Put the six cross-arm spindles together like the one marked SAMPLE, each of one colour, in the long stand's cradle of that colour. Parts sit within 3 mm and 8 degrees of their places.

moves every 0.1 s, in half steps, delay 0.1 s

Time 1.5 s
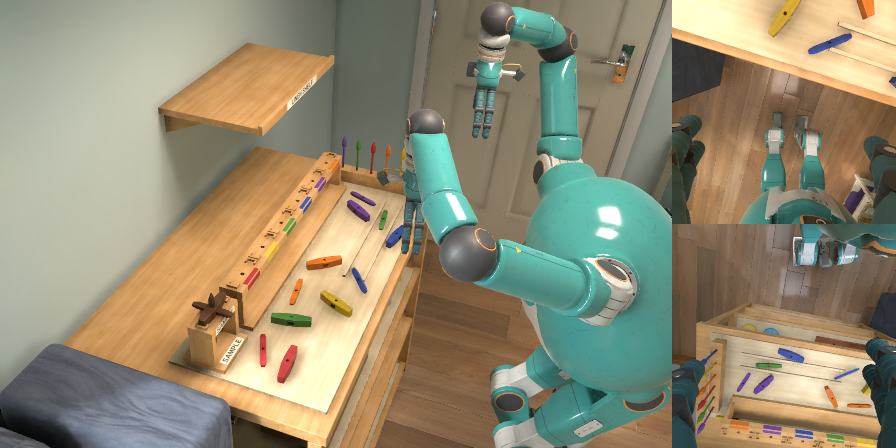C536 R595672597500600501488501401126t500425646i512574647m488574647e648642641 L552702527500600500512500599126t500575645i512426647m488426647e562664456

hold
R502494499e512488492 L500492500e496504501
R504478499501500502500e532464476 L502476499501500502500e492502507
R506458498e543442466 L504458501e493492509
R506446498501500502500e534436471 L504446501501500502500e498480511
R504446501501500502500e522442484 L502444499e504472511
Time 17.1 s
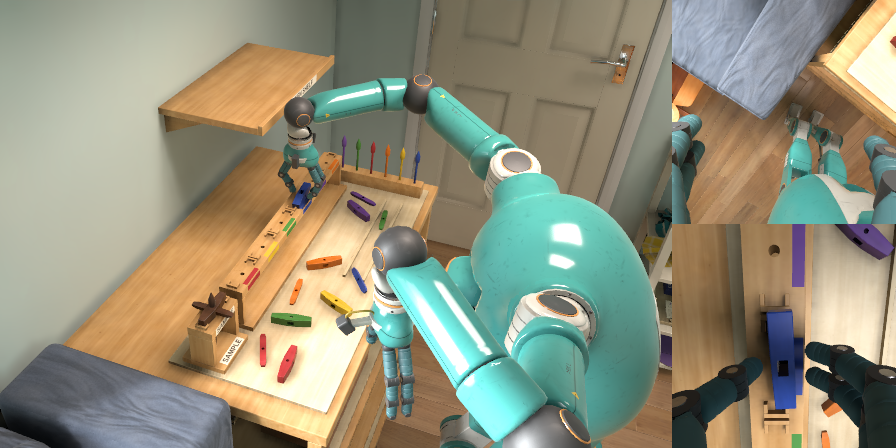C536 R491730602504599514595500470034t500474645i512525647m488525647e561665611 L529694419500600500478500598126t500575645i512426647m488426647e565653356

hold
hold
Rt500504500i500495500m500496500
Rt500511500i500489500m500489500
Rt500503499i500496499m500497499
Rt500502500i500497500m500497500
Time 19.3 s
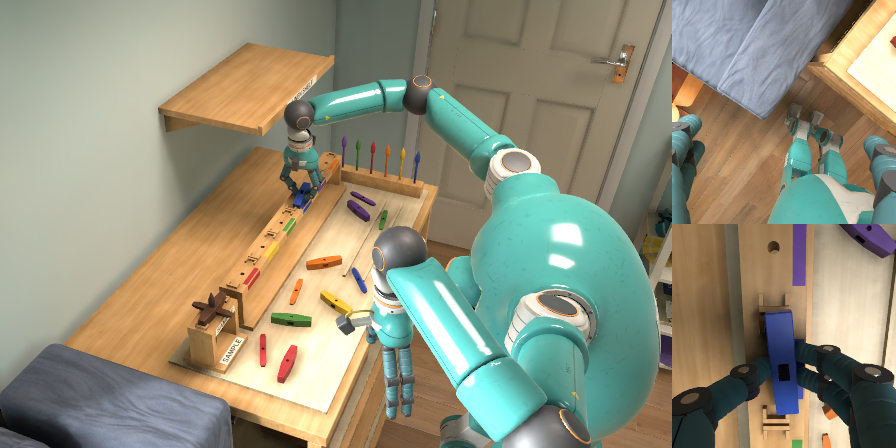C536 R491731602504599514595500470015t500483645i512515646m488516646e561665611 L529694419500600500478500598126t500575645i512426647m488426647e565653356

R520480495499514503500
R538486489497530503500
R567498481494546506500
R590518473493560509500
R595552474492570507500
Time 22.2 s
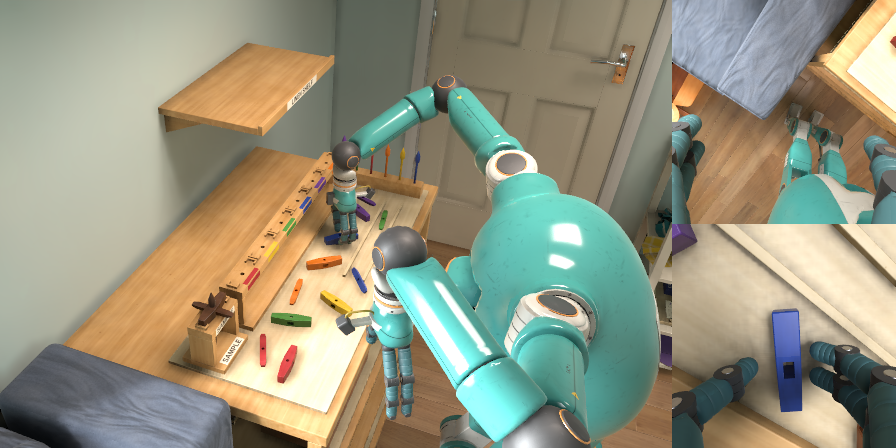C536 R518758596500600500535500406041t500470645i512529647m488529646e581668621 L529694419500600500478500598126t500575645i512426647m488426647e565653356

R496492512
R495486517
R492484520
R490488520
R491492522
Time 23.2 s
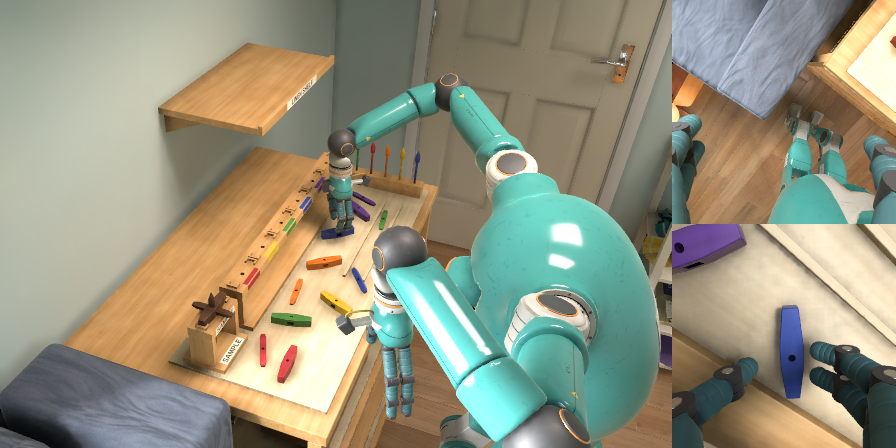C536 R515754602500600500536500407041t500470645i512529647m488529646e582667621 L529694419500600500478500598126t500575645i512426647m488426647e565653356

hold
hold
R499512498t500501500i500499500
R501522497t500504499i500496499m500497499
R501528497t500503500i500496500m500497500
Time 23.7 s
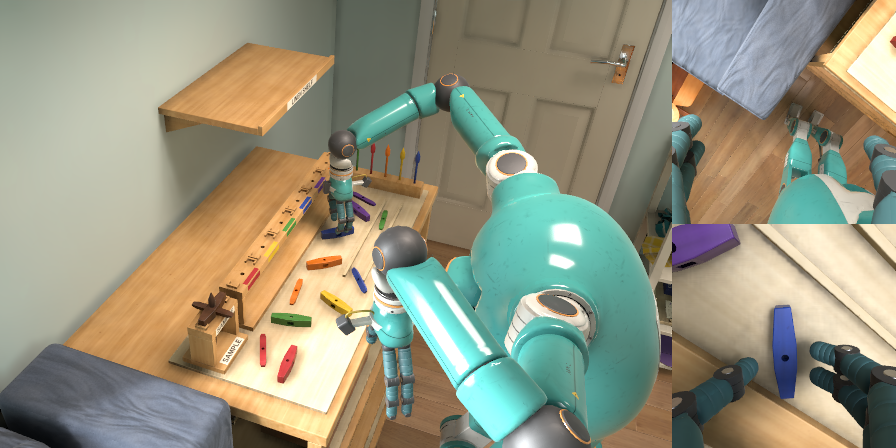C536 R516756601500600500536500407040t500471645i512528647m488528646e582668621 L529694419500600500478500598126t500575645i512426647m488426647e565653356

R502526499t500510500i500489500m500489500
R500516500t500511501i500488501m500489501
Rt500510500i500493500m500489500
Rt500505499i500495499m500496499
Rt500509497i500492497m500494498
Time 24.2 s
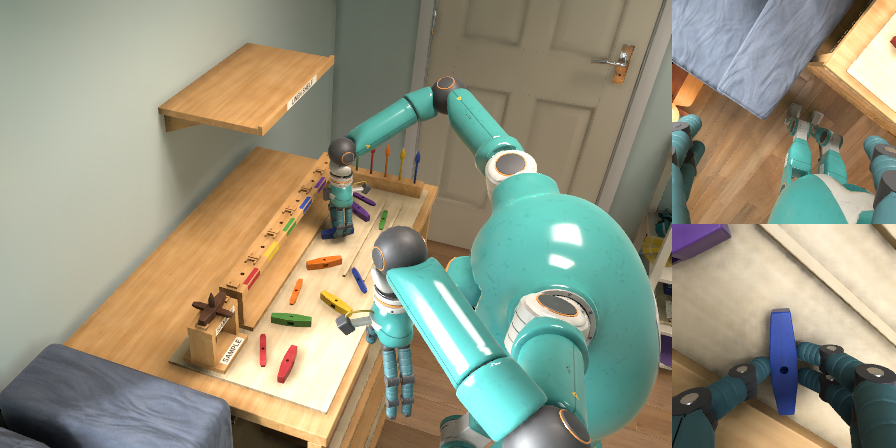C536 R516759601500600500536500407019t500481646i512518647m488518647e581669621 L529694419500600500478500598126t500575645i512426647m488426647e565653356

Rt500513495i500489496m500491497
R500490500t500512495m500491497
R500478500500496500500t500513495i500488496m500490497
R499456498502484499500
R494434496502470499500
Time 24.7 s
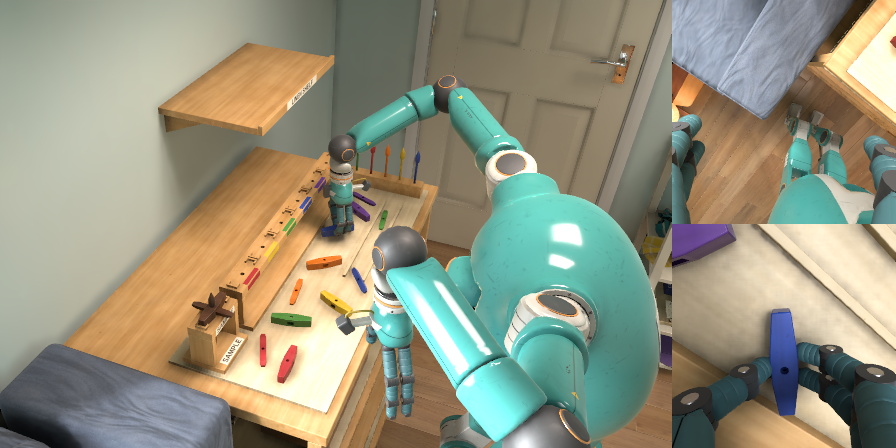C536 R516756601500600500538500408017t500483645i512517647m488517646e581669621 L529694419500600500478500598126t500575645i512426647m488426647e565653356

R481410494502458499500
R464396493504448499500
R440398498505438496500e455478480
R420414502505434496500e433484470
R412446507503440497500e422498465
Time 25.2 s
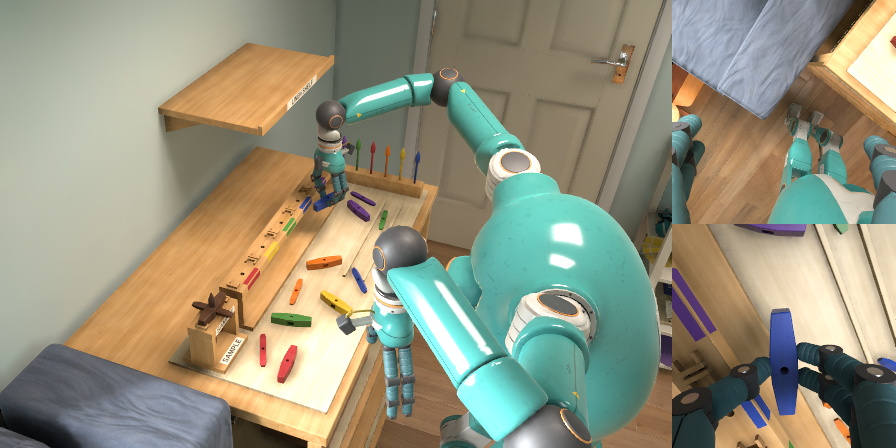C536 R506731600501600504576501435017t500483645i512517647m488517647e578663619 L529694419500600500478500598126t500575645i512426647m488426647e565653356

R417478510503450497500e426506464
R440496510504466499500
R467506507502480499500
R485506505
hold
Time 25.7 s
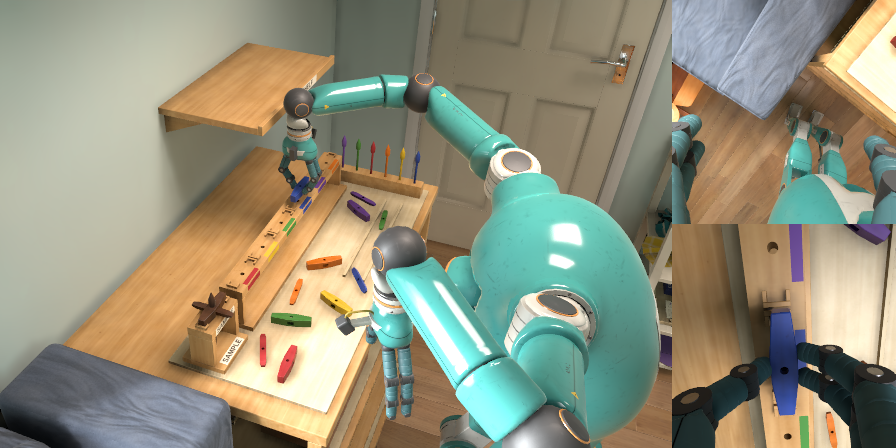C536 R489727602503600506593499465017t500483645i512517647m488517647e561664611 L529694419500600500478500598126t500575645i512426647m488426647e565653356

hold
hold
R500510500501496497500
R498518501501494496500
R497516499501496497500
R497512497502498499500
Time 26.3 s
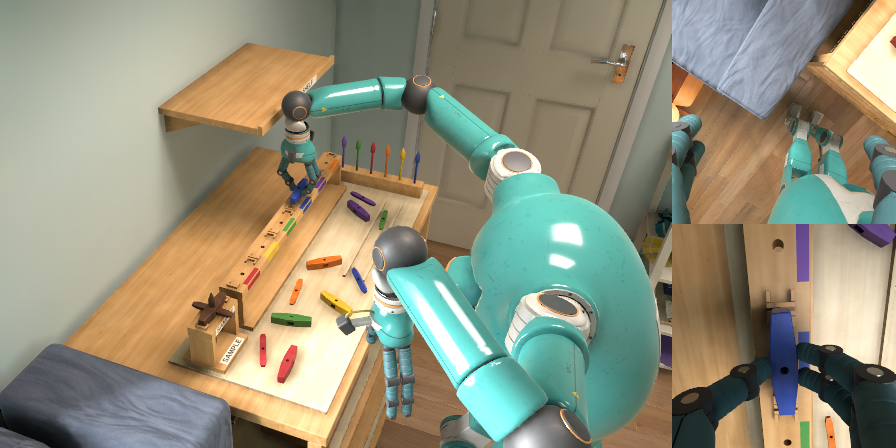C536 R489729602504600507594498467017t500483645i512517647m488517647e560665610 L529694419500600500478500598126t500575645i512426647m488426647e565653356

R497508492498500501500
R496506489494502502500
R499506492492506503500
R501506497491508503500
R503504501492504503500
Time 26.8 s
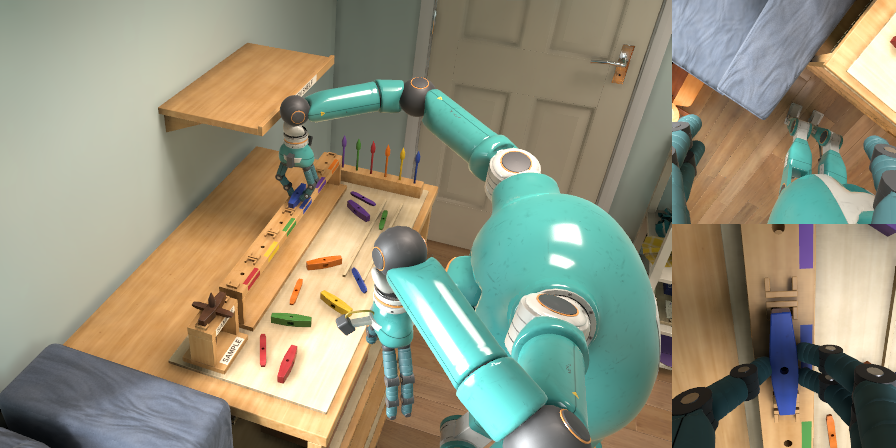C536 R488731600504600504594498466017t500483645i512517647m488517647e560666610 L529694419500600500478500598126t500575645i512426647m488426647e565653356

R501504502496498501500
hold
R500502500498498501500
hold
R501500502500500500500
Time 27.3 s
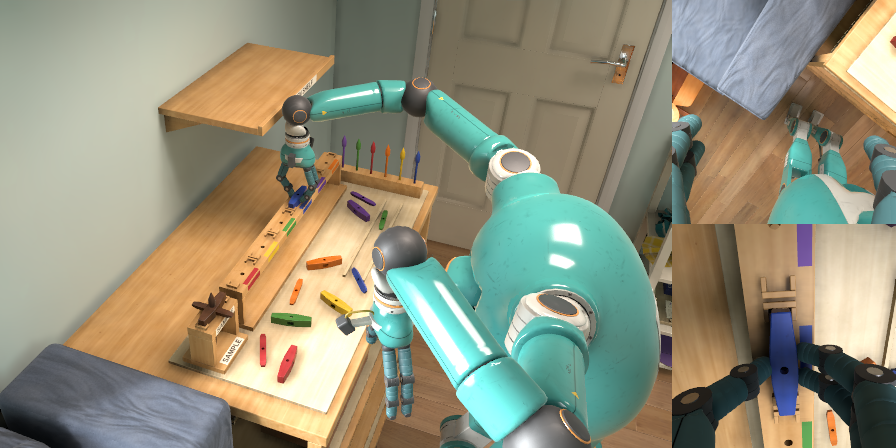C536 R488732600502600500594498465017t500483645i512517647m488517647e561667611 L529694419500600500478500598126t500575645i512426647m488426647e565653356

hold
R500500500
Rt500506497i500494498m500495498
Rt500499500i500499500m500499500
Rt500499500i500502500m500502500
Rt500498500i500503500m500503500
Rt500497500i500504500m500504500
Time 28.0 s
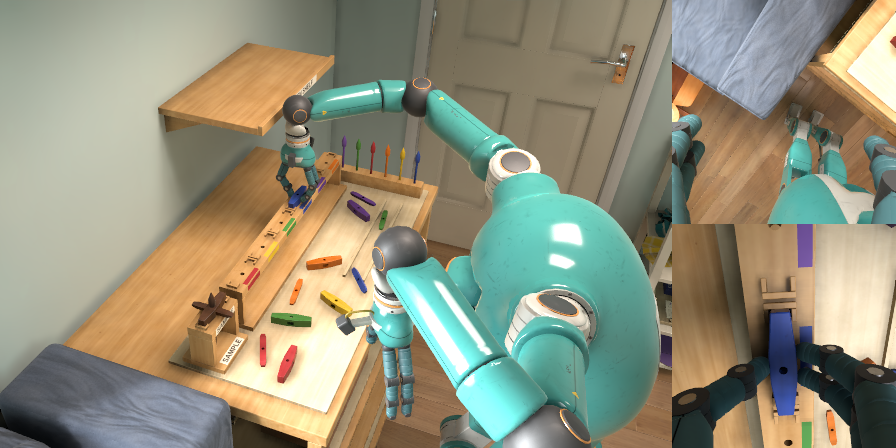C536 R489732601502600500594498465020t500481645i512518647m488518647e561667611 L529694419500600500478500598126t500575645i512426647m488426647e565653356

Rt500494500i500506500m500506500
Rt500496500m500504500
hold
Rt500499500m500501500
hold
R500494500
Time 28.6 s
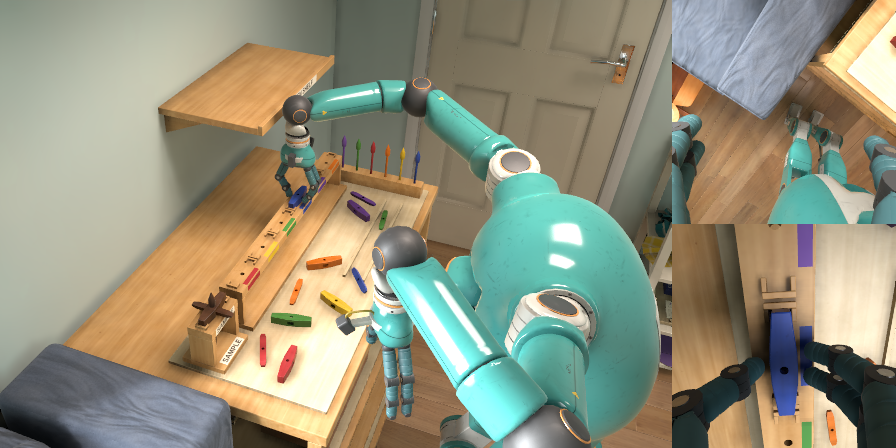C536 R488732601502600500594498465031t500475645i512524647m488524647e561667611 L529694419500600500478500598126t500575645i512426647m488426647e565653356

R500484500
R500474494500496500500
R504468482500486500500
R510466456500472500500
R519470426501460502500
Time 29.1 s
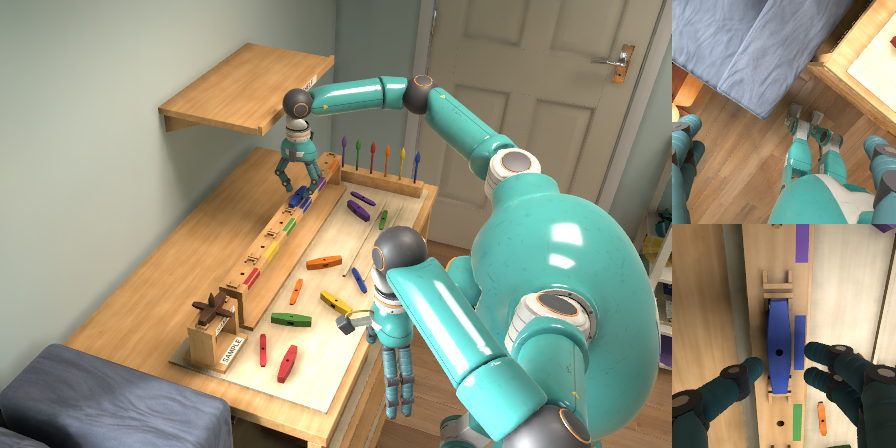C536 R489726598502600500596498472032t500475646i512524647m488524647e561665611 L529694419500600500478500598126t500575645i512426647m488426647e565653356

R527482402499450503500
R535500388498446501500
R540522384500448500500
R542538388500452500500e481502488
R543548392498454501500
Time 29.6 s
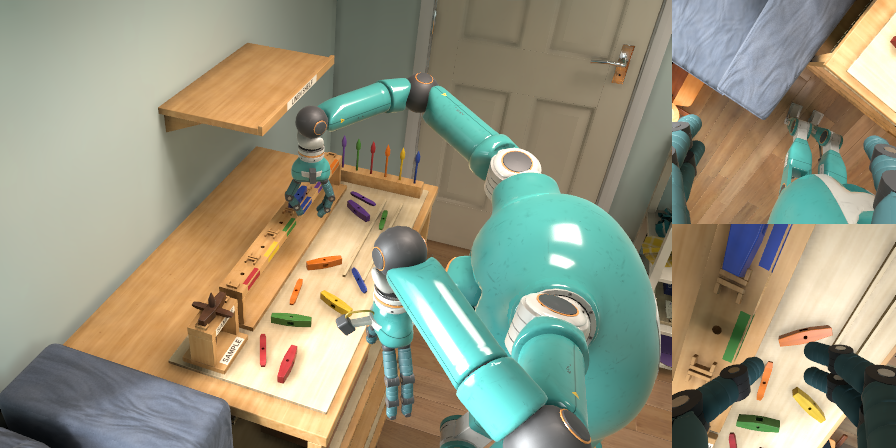C536 R498726569500600501598499519032t500475646i512524647m488524647e561663610 L529694419500600500478500598126t500575645i512426647m488426647e565653356

R542554395498458501500
R542564396500460500500
R542570403500460500500
R539568412500462500500
R534564427500466500500
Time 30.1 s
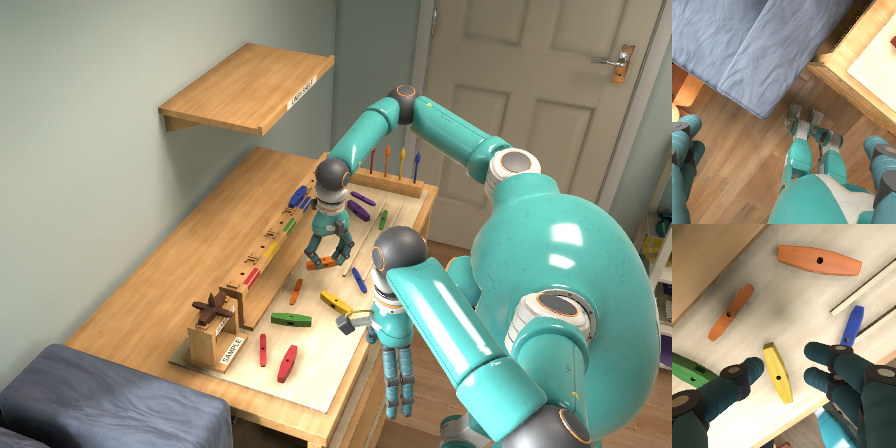C536 R509743541500600501583500556032t500475646i512524647m488524647e551669603 L528694419500600500478500598126t500575645i512426647m488426647e565653356

R525552445498470501500e469524471
R516536467498476501500
R507518485500486500500
hold
hold
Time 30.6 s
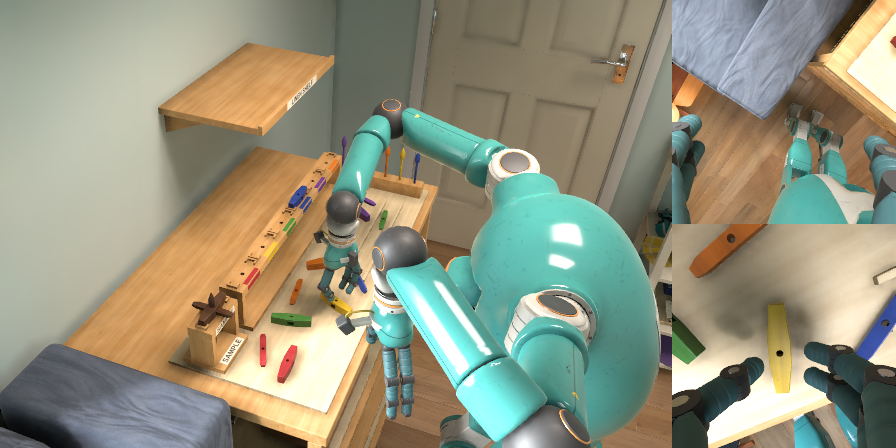C536 R514753531500600501569500572032t500475646i512524647m488524647e543675597 L529694419500600500478500598126t500575645i512426647m488426647e565653356

R498500501
hold
R497506499498498501500
R494518500497498499500
R494526500t500505500i500494500m500495500
R497530499
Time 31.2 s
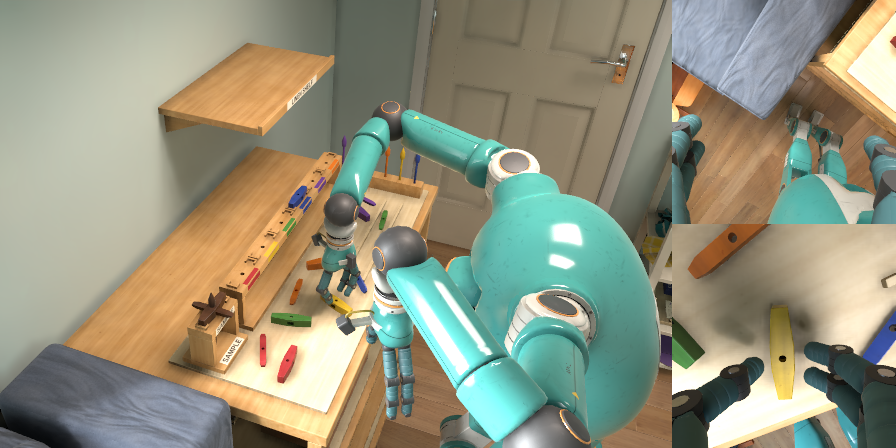C536 R513755531500600500569500573032t500475646i512524647m488524647e543676597 L529694419500600500478500598126t500575645i512426647m488426647e565653356

R499522498t500505500i500494500m500495500
R500510500t500505500i500494500m500495500
Rt500505500i500495500m500495500
Rt500503499i500497499m500498499
Rt500508497i500494497m500495498
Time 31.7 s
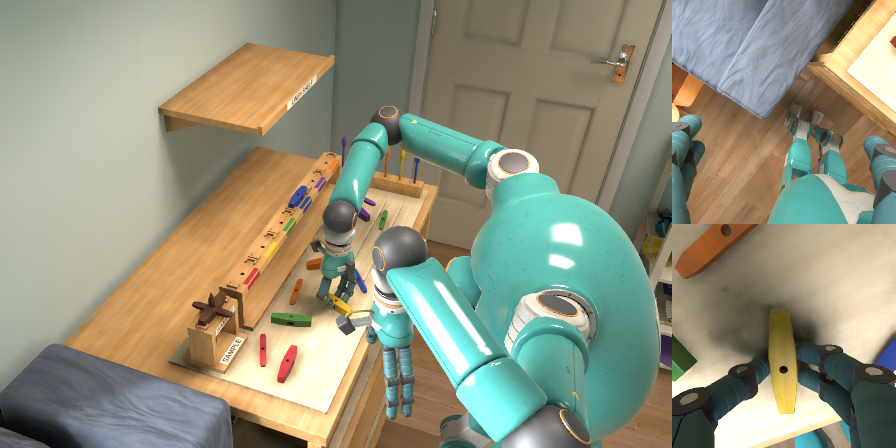C536 R513759530500600500569500573019t500481646i512517647m488517647e542679596 L529694419500600500478500598126t500575645i512426647m488426647e565653356

R500496500t500512495i500491496m500491497
R498488501500502500500t500512495i500490496m500491497
R491472503498510501500t500513495i500490497m500490497
R482456508498524501500
R465438516498538501500
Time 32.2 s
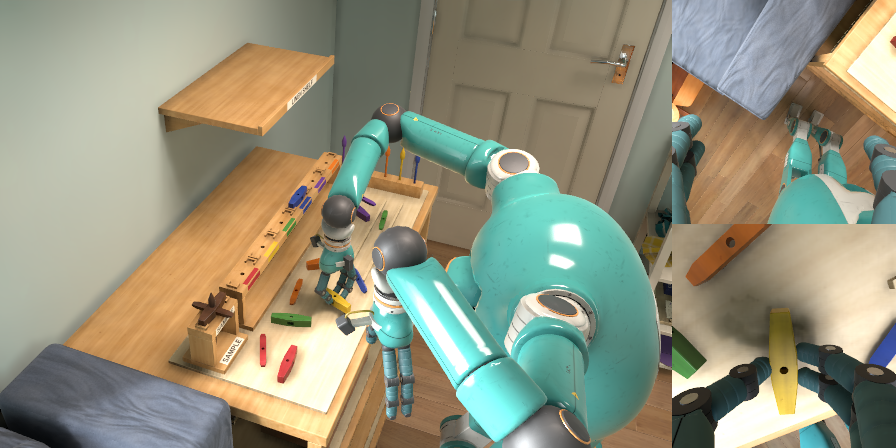C536 R512755531500600499573501569017t500482645i512517647m488517647e543677597 L529694419500600500478500598126t500575645i512426647m488426647e565653356

R445422523498550501500i500489496
R428416531497560499500
R416416538496566499500e499462490
R406426541496568499500e495466485
R399440544495570498500
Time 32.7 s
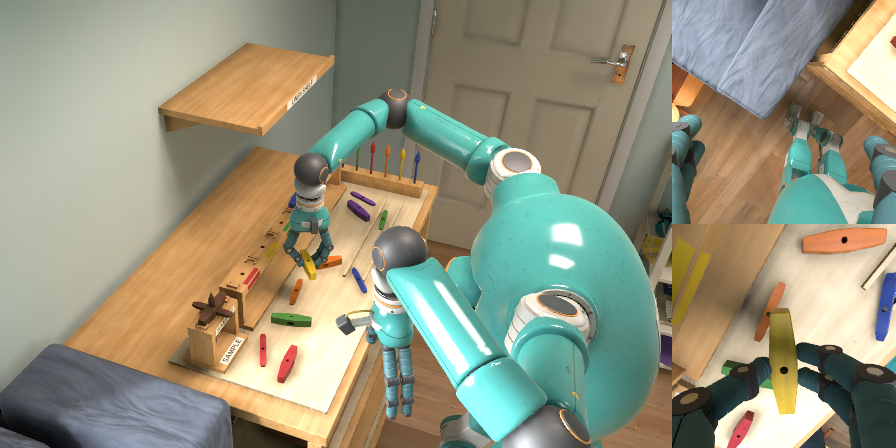C536 R494734539499600496598502522017t500483645i512516647m488517647e544668597 L529694419500600500478500598126t500575645i512426647m488426647e565653356

R402462540495566498500
R409482538496558499500
R429496529498544501500
R455506518500530500500
R476508510500518500500
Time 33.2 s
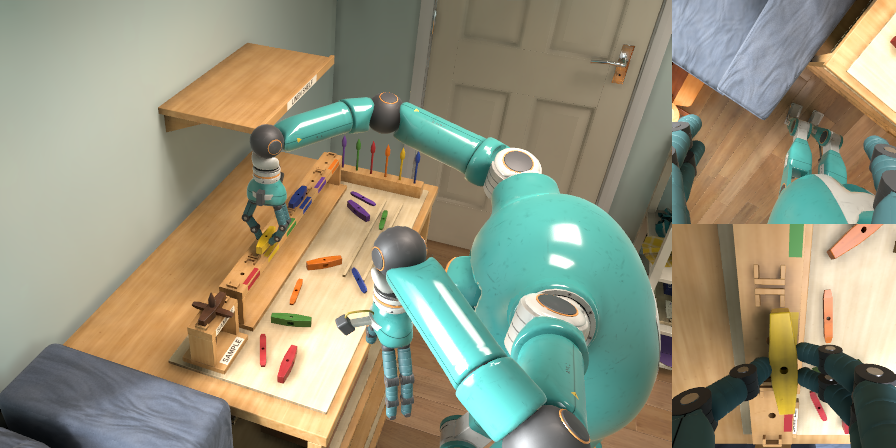C536 R471727549498600493595500470017t500483645i512516647m488517647e538667589 L528694419500600500478500598126t500575645i512426647m488426647e565653356

hold
hold
hold
R500504500497496499500
R501508497495494498500
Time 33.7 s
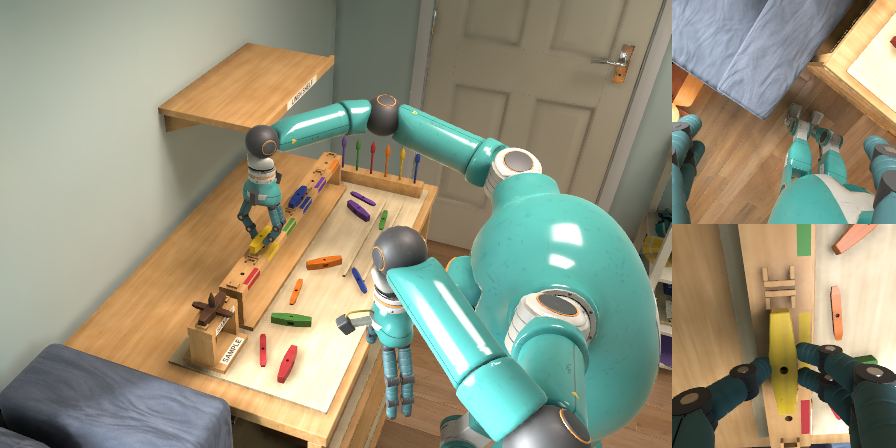C536 R469728549498600492594499466017t500483645i512516647m488517647e537668587 L529694419500600500478500598126t500575645i512426647m488426647e565653356

R502510499
R501510502
R503510508502498499500
R505508513506500498500
R501506510508506497500
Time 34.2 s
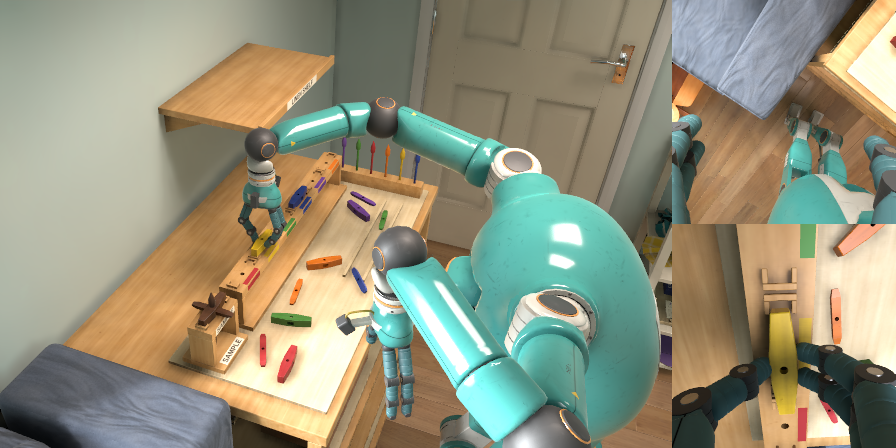C536 R470731550500600492595498468017t500483645i512516647m488517647e537670587 L529694419500600500478500598126t500575645i512426647m488426647e565653356

R499504503509510497500
R497506497508504497500
R499506496504498499500
hold
hold
